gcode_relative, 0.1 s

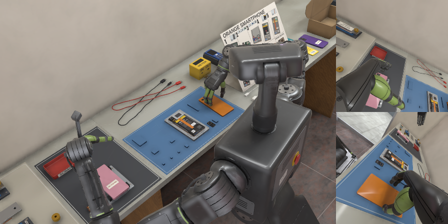R 432 -416 36, 1 2 -100, 24 97 2, 63, tips 15 8 125, 24 86 125, 7 86 125, -10 40 66, -21 39 59. L 542 191 228, 3 -82 -56, -88 -29 38, 96, tips 15 12 123, 21 -106 124, 4 -106 125, -13 -107 122, -28 -104 102. Base. Camera -269 730 1148, 49 -57 -66, -80 -60 -8

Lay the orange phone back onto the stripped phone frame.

T1 G91 G1 X0.0 Y0.0 Z0.0 A0.0 B0.0 C0.0 S62.8
T2 G91 G1 X-0.6 Y0.1 Z0.3
